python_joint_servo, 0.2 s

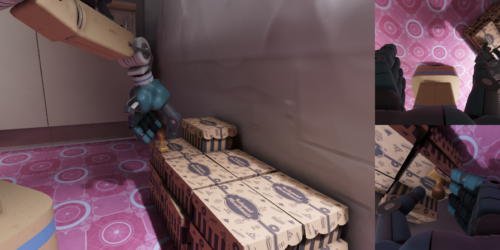R joints 12 14 77 7 -56 -84, 540 -354 313, 40 -10 -91, 6 100 -8, 51, tips 0 -40 180, 43 37 183, 14 37 183, -14 37 183, -43 37 183. L joints 63 -12 67 -2 -116 115, 624 -26 642, 0 0 -100, 0 -100 0, 156, tips 0 97 180, 43 -93 183, 14 -93 183, -14 -93 183, -43 -93 183. Torso joints 252. Camera -108 -687 513, 91 34 -24, 35 -94 2
right.servo_j([0.208, 0.240, 1.348, 0.116, -0.970, -1.468])
right.gripper.move(0.051)
right.move_thumb(0.000, -0.040, 0.180)
right.move_index(0.043, 0.037, 0.183)
right.move_middle(0.014, 0.037, 0.183)
right.move_ring(-0.014, 0.037, 0.183)
right.move_little(-0.043, 0.037, 0.183)
left.servo_j([1.097, -0.212, 1.165, -0.033, -2.028, 2.011])
left.gripper.move(0.156)
left.move_thumb(0.000, 0.097, 0.180)
left.move_index(0.043, -0.093, 0.183)
left.move_middle(0.014, -0.093, 0.183)
left.move_ring(-0.014, -0.093, 0.183)
left.move_little(-0.043, -0.093, 0.183)
torso.move(0.252)

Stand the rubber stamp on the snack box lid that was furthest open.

right.servo_j([0.207, 0.239, 1.350, 0.114, -0.969, -1.469])
right.move_thumb(0.000, -0.039, 0.180)
right.move_middle(0.014, 0.036, 0.183)
right.move_ring(-0.014, 0.036, 0.183)
right.move_little(-0.043, 0.036, 0.183)
